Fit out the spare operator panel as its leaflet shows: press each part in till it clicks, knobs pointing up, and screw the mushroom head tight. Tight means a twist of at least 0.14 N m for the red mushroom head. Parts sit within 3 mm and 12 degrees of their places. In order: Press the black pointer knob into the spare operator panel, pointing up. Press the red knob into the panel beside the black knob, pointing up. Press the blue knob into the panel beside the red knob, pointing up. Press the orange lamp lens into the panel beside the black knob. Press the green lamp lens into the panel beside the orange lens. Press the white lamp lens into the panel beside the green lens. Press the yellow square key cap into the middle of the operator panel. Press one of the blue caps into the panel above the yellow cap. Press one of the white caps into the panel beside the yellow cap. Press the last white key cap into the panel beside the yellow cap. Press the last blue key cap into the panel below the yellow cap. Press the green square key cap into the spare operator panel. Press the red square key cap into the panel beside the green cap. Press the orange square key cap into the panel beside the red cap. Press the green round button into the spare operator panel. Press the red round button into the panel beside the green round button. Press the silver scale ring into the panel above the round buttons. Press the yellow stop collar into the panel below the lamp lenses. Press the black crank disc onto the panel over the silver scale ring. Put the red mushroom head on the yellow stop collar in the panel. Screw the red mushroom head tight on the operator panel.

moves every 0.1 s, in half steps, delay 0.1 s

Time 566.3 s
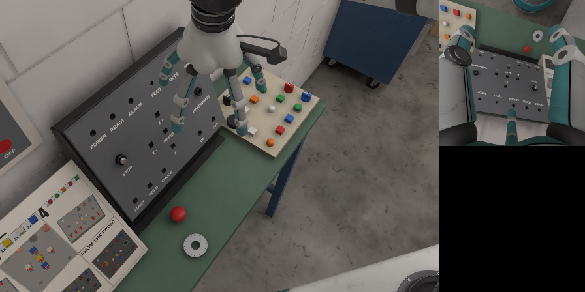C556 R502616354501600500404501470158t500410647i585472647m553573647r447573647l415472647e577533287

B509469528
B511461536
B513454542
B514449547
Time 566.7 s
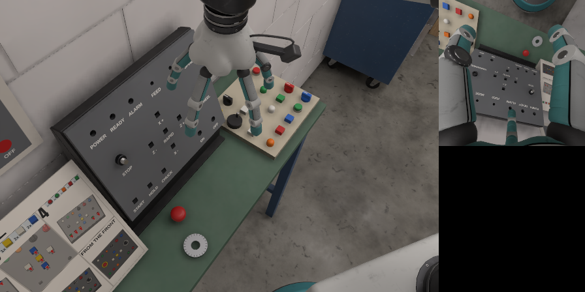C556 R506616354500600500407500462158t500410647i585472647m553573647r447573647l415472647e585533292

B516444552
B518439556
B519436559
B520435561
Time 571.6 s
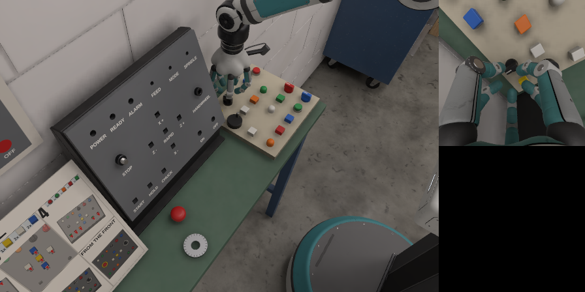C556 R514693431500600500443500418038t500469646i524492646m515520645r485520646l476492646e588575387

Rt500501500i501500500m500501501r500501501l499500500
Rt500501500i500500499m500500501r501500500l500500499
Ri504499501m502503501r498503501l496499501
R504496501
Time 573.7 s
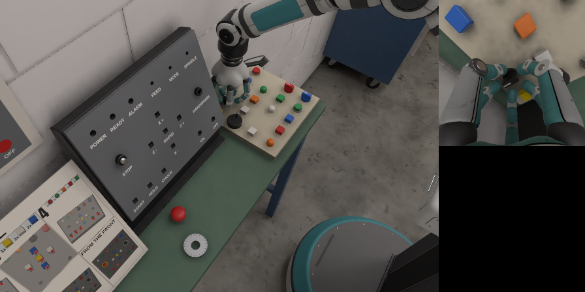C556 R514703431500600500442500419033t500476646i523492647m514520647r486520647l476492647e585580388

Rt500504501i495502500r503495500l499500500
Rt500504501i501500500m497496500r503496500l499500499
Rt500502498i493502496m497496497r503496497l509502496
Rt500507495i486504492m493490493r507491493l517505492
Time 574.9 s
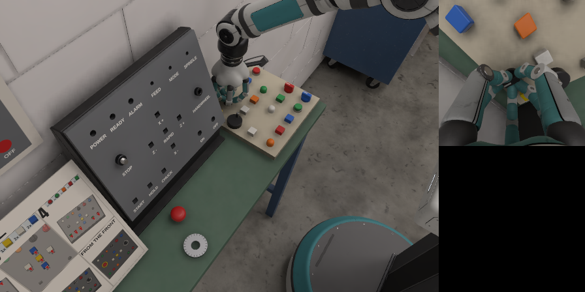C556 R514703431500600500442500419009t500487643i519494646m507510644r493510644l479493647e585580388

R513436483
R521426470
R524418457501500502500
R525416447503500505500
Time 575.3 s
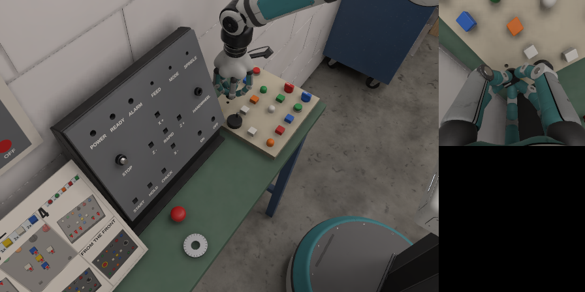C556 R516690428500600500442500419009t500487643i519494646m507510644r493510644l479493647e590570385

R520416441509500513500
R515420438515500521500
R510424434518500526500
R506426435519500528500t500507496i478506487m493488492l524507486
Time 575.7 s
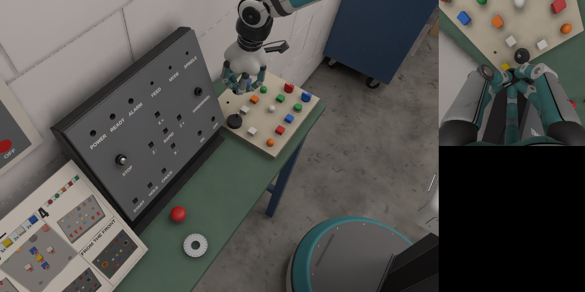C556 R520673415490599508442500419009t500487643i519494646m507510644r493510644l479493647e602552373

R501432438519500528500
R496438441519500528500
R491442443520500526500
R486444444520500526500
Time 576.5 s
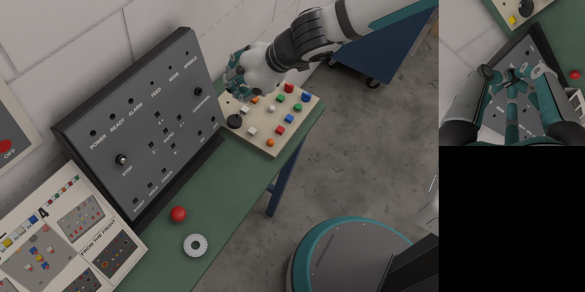C556 R515647391452581534442500419009t500487644i519494646m507510644r494510644l479494647e625535353

R474464460516500523500l525506485
R467462455518500526500
R456458450519500528500
R441458450519500528500
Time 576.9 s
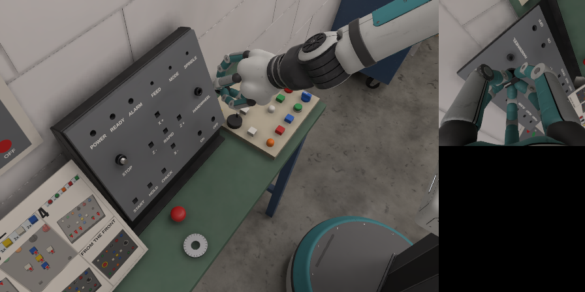C556 R506638380438564544442500418009t500487644i519494646m507510643r494510644l479494647e625535348

R430462452519500530500
R425474465517500528500i477505487r505490493l525505485
R424488481516500523500
R436498499512500516500
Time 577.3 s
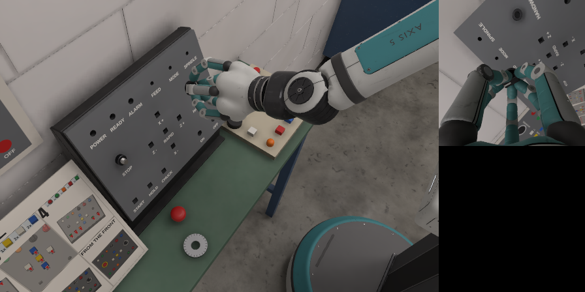C556 R490631371427544552442500418009t500487644i519494646m507510643r493510643l479494647e613540344

R453506512
R477504514501500504500
R496500507
hold
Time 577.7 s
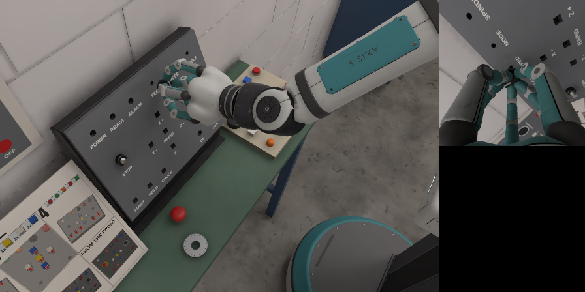C556 R481632372425538554442500419009t500487644i519494646m507510643r493510643l479494647e607543344

hold
R496500505t500508495i477504487m494490493r505490494l526504485
R490504512502498501500
R490506514
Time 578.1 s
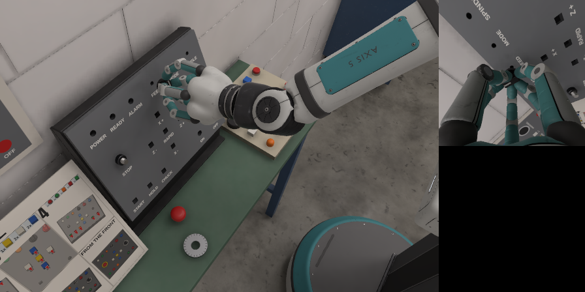C556 R480632372424538554442499419009t500487644i519494646m507510643r493510643l479493647e607543344

R491506510500500500500
R492502506
R494502507
R494504507
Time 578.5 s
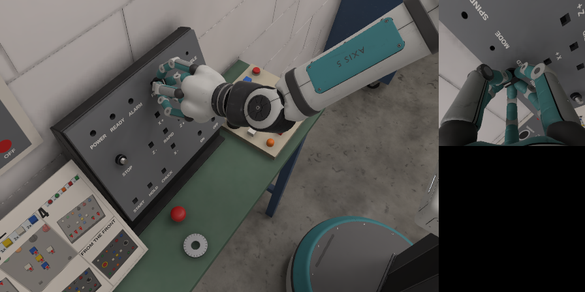C556 R477633375424537553442500418009t500487644i519494646m507510643r493510644l479493647e604545345

R492504506
R492502506i476503486r505491494l526505484
R494502507
R496502505
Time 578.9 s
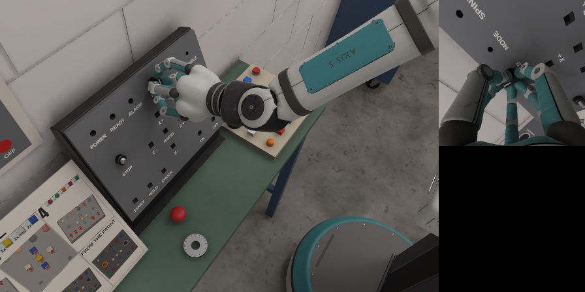C556 R475634376424537553442500418009t500487644i519494646m507510643r493510644l479493647e602547345

R496502505
hold
Rm495491493
hold
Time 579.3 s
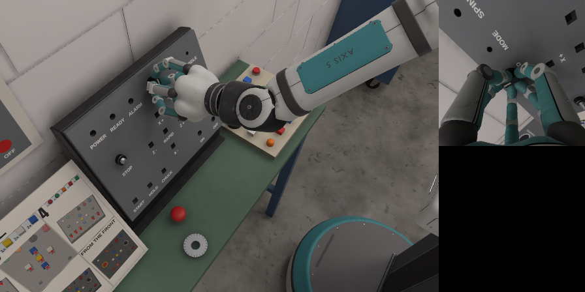C556 R475634376424537554442500418009t500487643i519494646m507510643r493510644l480493647e601547345

R498502506
hold
R503500503
R506498500t500508495m495491494r504492494
R506498500
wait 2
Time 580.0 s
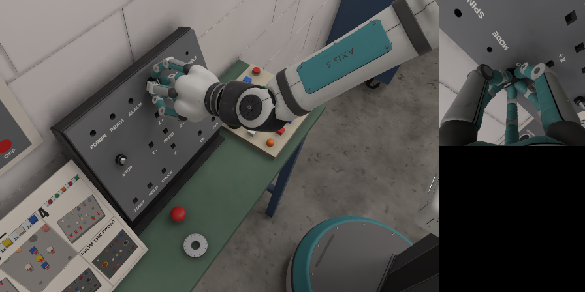C556 R475634376424537554442500418009t500487643i519494646m507510643r493510644l479494647e602547345

Rt500504498i487501494m498495498r502495498l514502493
R504498501t500499500i499500500m500499500r500499500l501500500
Ri501500500m501500500r500501500l500499500
Rm501500500l500500499
Rt500500499i500500499m501501499r499501499l500500499
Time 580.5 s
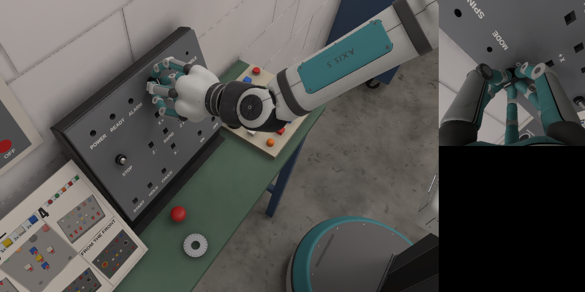C556 R475634376424537553442500418012t500485644i521494647m508512644r493512644l477493647e602547345

Rt500499499i501499499
Rt500497500i503498500m502502499r498502500l498499500
R506496500t500498501i502499500r499501500l499499500
R522488487498500499500t500494501i504498500m504505501r496505501l496498500
R540480474497500497500t500493502m505506502r495507502
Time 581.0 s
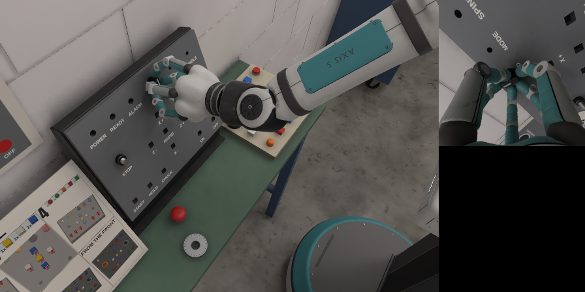C556 R475635376424537553442500418017t500483643i523493646m509513643r491513644l476493647e602547345

R560472463492500490500t500492502m505506503r494507502l498499500
R577472455487500480500t500495502m504505502l500499500
R591480457482500474500r497503501l501500500
R597494465479500471500t500498501
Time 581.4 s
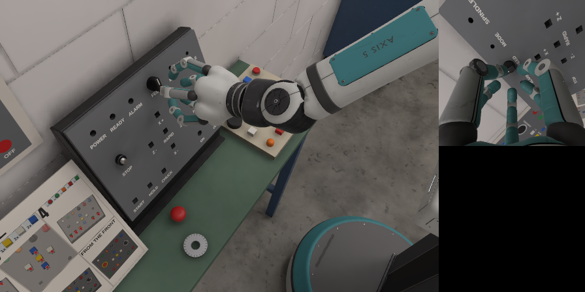C556 R487630368428546551442500418034t500475646i526492646m514520646r486520646l473491647e614539344

R597512481477500469500
R592526497476500466500
R584536513476500466500
R576542525478500467500
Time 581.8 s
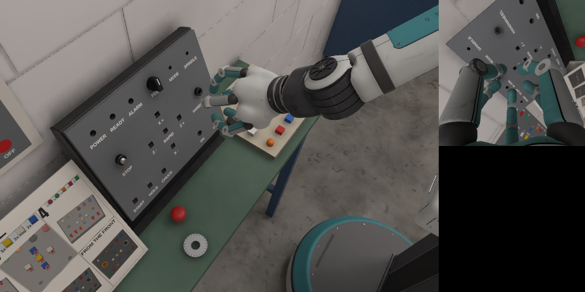C556 R510634364443571540442500418037t500473646i526492646m516522646r484522646l474491647e632533346

R568546538478500467500
R564548547476500468500
R557548555476502468500
R554548561478500467500
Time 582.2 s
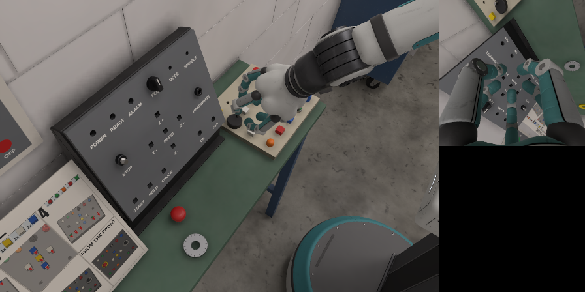C556 R524644370459587529443500418037t500473647i526492646m516522646r484522646l474491647e634532348

R553548564478500467500
R551550570477500469500
R551552578479500471500
R549552584481500472500
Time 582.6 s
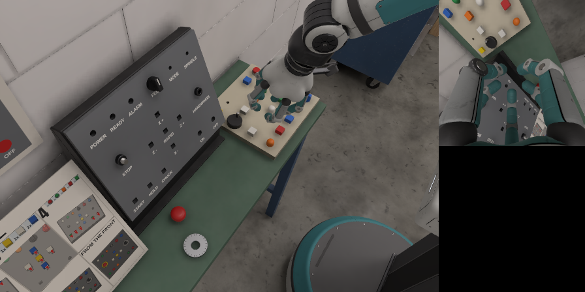C556 R535655384481597513442500418037t500473647i526492646m516522646r484522646l474491647e627534354

R547550586484500477500
R544550587488500484500
R546550588496500491500
R546548589
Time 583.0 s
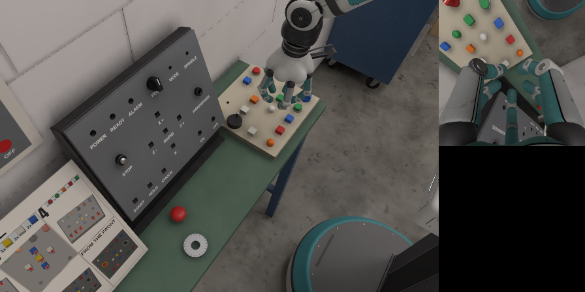C556 R547668405499600499442499418037t500473647i526492646m516522646r484522646l474491647e616541369

R541546590
R539546592
R538546594
R537546591
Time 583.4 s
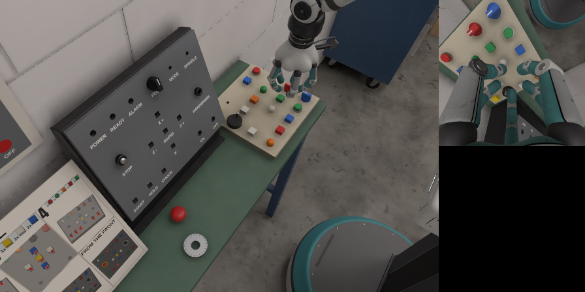C556 R554678422500600500442500418037t500473647i526492646m516522646r484522646l474491647e614546378

R534544586
R529542576
R522538556
R515530535
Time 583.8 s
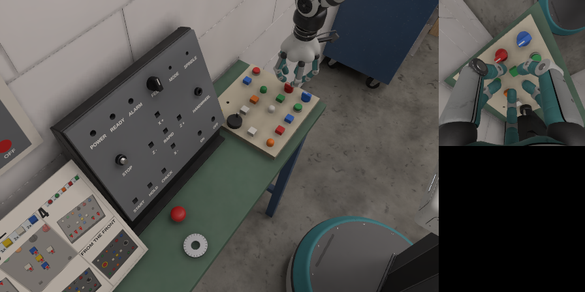C556 R562689443500600500442500418037t500473647i526492646m516522646r484522646l474491647e612555392

R508516517500500500500
R503504505
hold
hold
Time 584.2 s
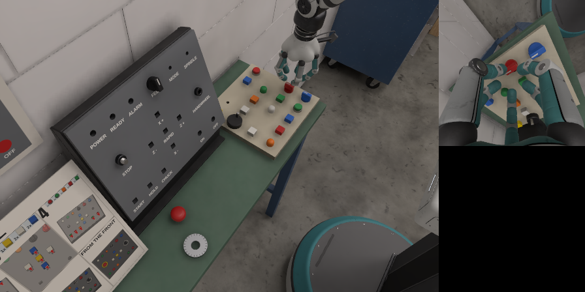C556 R563692447500600500442500418037t500473647i526492646m516522646r484522646l474491647e611557394

hold
hold
R501498498
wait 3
R502516499
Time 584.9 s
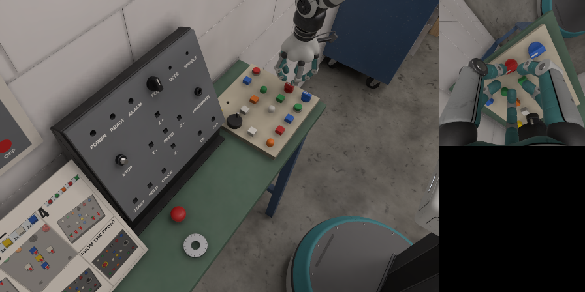C556 R562692446500600500442500418037t500473647i526492646m516522646r484522646l474491647e611557394

R502532499
R502540499
R502538499
R502528499
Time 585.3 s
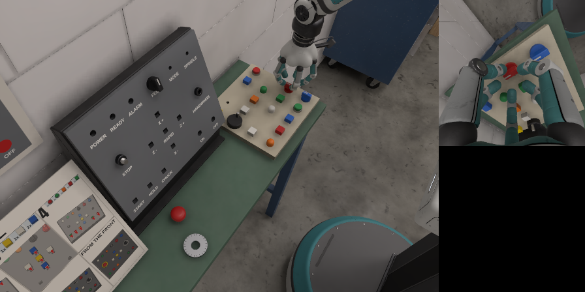C556 R563698446500600500442500418037t500473647i526492646m516522646r484522646l474491647e609560396

R502516501
R502508501
hold
hold
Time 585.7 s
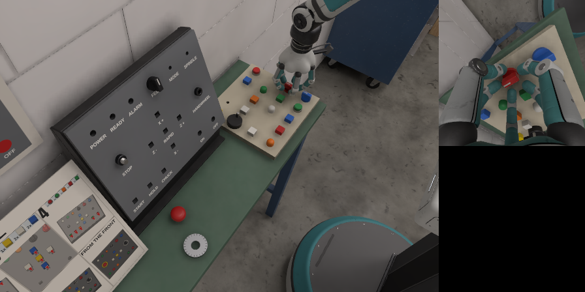C556 R563703446500600500442500418037t500473647i526492646m516522646r484522646l474491647e607563398

hold
Rt500503500i498501500m499498500r502498500l504501500
Rt500507500i495502500m497495500r504495500l507502500
Rt500510500i491503501m495493501r506492500l510503500
Rt500505500i490503500m494493500r503496500l505502499
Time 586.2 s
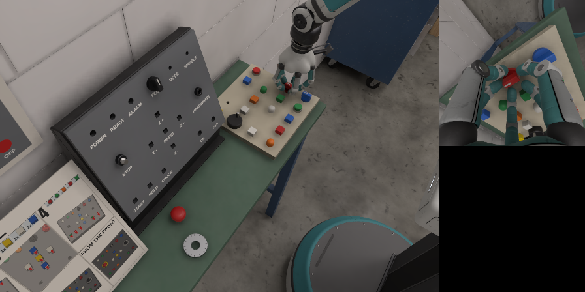C556 R563703446500600500442500418030t500478647i523493646m514519646r486519647l478492647e607563398

Rt500505500i498500500m497496500r503496500l500500499
Rt500501499i497501498m499499499r501499499l505501498
Rt500504498i491502496m497495497r504494497l512503496
Rt500508495i484505492m493490493r508489493l519506491
Rt500513493i477507487m489485489r511485489l525508486
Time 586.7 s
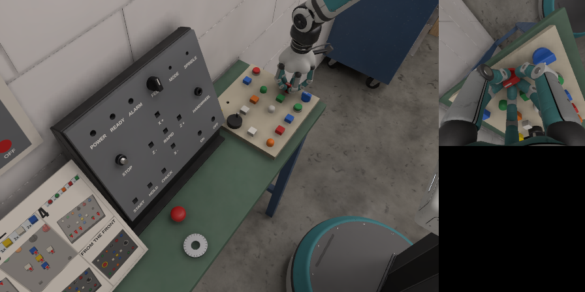C556 R563703446500600500442500418017t500484646i520494647m510514646r490514646l478493648e607563398

Ri477507486m490486489
Rm491487490l524507485
Rt500508495
Rm492487491l524506486
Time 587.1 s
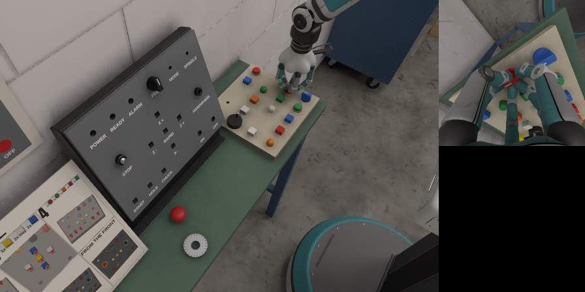C556 R563703446500600500442500418009t500488644i520495647m507511644r493511644l480494647e607563398

Ri478506487r508487491
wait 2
R501476496
R500454494
R496436476
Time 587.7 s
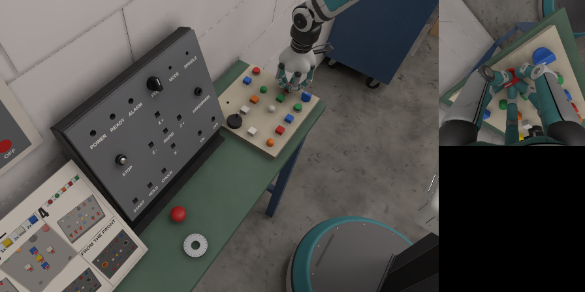C556 R562701446500600500442500418009t500488644i520494647m507511644r493511644l480494647e608561397

R491430458
R484430439
R479434426
R477438419
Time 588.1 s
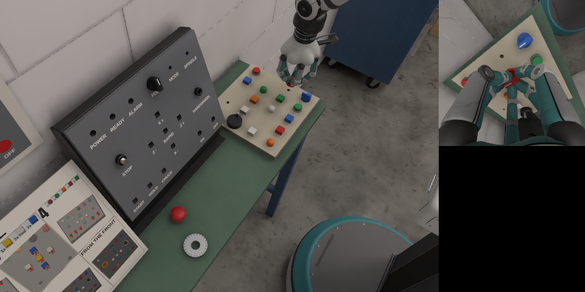C556 R560687438500600500442500418009t500488644i520495647m507511644r493511644l480494647e612552388

R477442417
R475444418
R475444418m493488491r507488491
R473444418501500502500
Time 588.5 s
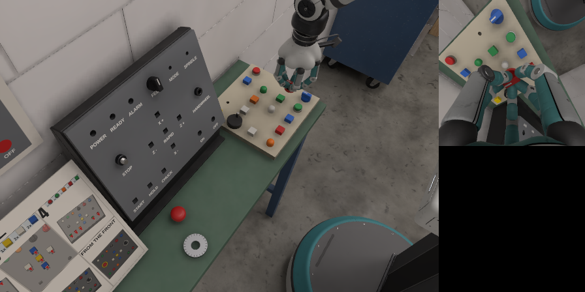C556 R554673417500600501442501418009t500488644i520495647m507511644r493511644l480494647e617542372

R473446416502500507500
R473444418508500515500
R472442420514500523500i477505486r506488492
R472442422518500526500
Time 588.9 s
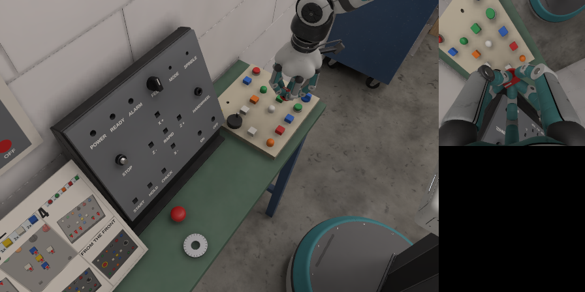C556 R548662401494600505442501419009t500488644i520495647m507510644r493510644l480494647e623537363

R471444426519500528500
R469446433519498530500
R468448437519498530500
R466448443519500528500m494488492
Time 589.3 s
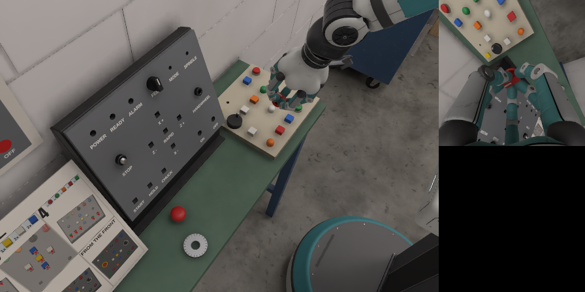C556 R540650385474595519442501418009t500487644i519494647m507510644r493510644l480494647e637532352

R464448449519500528500
R460450456519500530500
R453450460521500531500
R444450470521500531500t500509494r505488492l525505485
